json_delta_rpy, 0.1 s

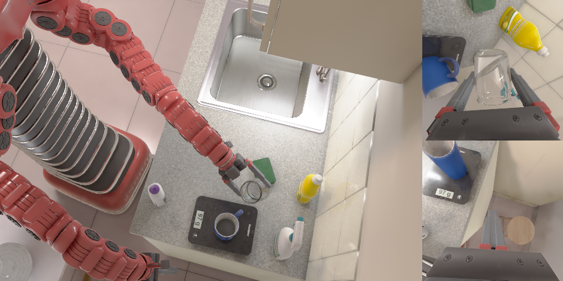R 730 -364 110, 47 18 -87, 36 -93 0, 0. L 877 -47 168, 82 -22 -52, 52 66 54, 75. Camera 843 -365 1355, -13 33 -94, 92 39 1

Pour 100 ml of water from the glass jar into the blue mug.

{"right": {"position": {"x": 0.1, "y": 0.1, "z": 0.0}}, "left": {"position": {"x": 2.4, "y": 21.6, "z": -5.2}, "rotation": {"roll": -2.6, "pitch": 0.2, "yaw": 2.8}, "grip": 0.82}}
